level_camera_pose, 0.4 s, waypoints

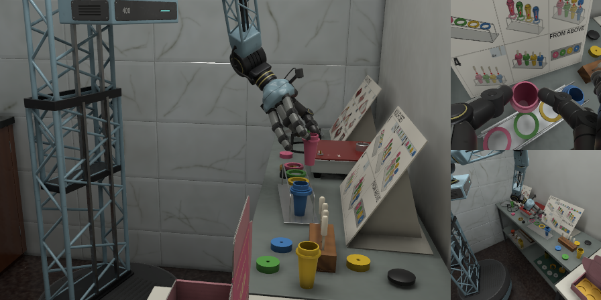R 234 319 1345, 60 68 -42, -56 -2 -83, 35, tips 0 -31 176, 30 97 176, 0 27 178, -30 95 176. Camera 527, 0 27 96, 100 0 0
R559580586560568458444498417035t500500500i500500500m500500500r500500500

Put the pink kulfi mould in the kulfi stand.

R553580602560568458445498417021t500507498m500490497
